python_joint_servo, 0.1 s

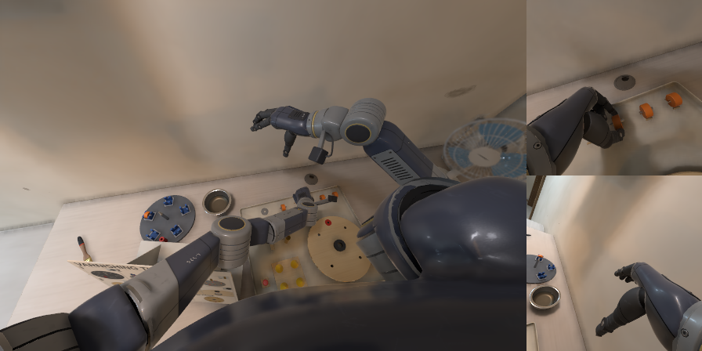R joints 79 63 -75 128 73 -56 3, 432 -150 421, 32 27 -91, 70 58 42, 96, tips 15 -12 123, 21 106 124, 4 106 125, -13 107 122, -28 104 102. L joints -60 51 -68 14 4 -36 120, 370 -337 25, -2 -41 -91, -100 5 0, 16, tips 15 -23 124, 15 -64 126, 7 -44 70, -10 -40 62, -21 -39 56. Torso joints 688. Base. Head -17 57. Camera 99 -24 786, 52 -16 -84, -30 -95 0
right.servo_j([1.371, 1.097, -1.301, 2.242, 1.277, -0.982, 0.051])
right.gripper.move(0.096)
right.move_thumb(0.015, -0.012, 0.123)
right.move_index(0.021, 0.106, 0.124)
right.move_middle(0.004, 0.106, 0.125)
right.move_ring(-0.013, 0.107, 0.122)
right.move_little(-0.028, 0.104, 0.102)
left.servo_j([-1.044, 0.886, -1.186, 0.243, 0.075, -0.624, 2.098])
left.gripper.move(0.016)
left.move_thumb(0.015, -0.023, 0.124)
left.move_index(0.015, -0.064, 0.126)
left.move_middle(0.007, -0.044, 0.070)
left.move_ring(-0.010, -0.040, 0.062)
left.move_little(-0.021, -0.039, 0.056)
torso.move(0.688)
base.move(0.000, 0.000, 0.000)
head.move(-0.305, 0.996)

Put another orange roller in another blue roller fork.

right.servo_j([1.369, 1.098, -1.301, 2.242, 1.275, -0.982, 0.053])
left.servo_j([-0.954, 0.870, -1.196, 0.391, 0.062, -0.697, 2.057])
left.gripper.move(0.001)
left.move_thumb(0.016, -0.035, 0.122)
left.move_index(0.017, -0.052, 0.123)
left.move_middle(0.007, -0.044, 0.067)
left.move_ring(-0.010, -0.040, 0.060)
left.move_little(-0.020, -0.039, 0.055)
